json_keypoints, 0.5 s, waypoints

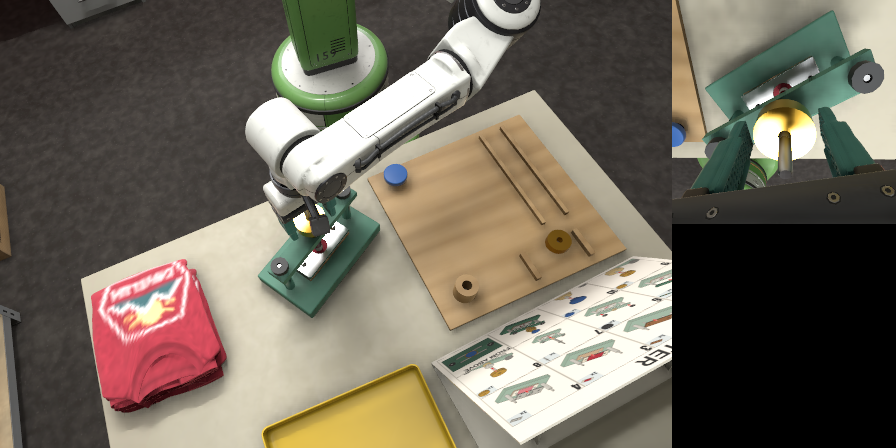R 741 -206 960, 0 0 -100, 31 -95 0, 64. Base. Camera 1125 -199 1660, -46 4 -89, 28 95 -10
{"arm": {"points": [740.9, -206.0, 1080.2, 727.6, -166.2, 960.2, 753.7, -246.4, 960.3]}, "base": [0.0, 0.0, 0.000]}

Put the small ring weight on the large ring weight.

{"arm": {"points": [751.2, -170.5, 1147.9, 735.0, -131.9, 1027.8, 767.5, -209.7, 1028.0]}, "base": [0.1, 0.1, 0.000]}
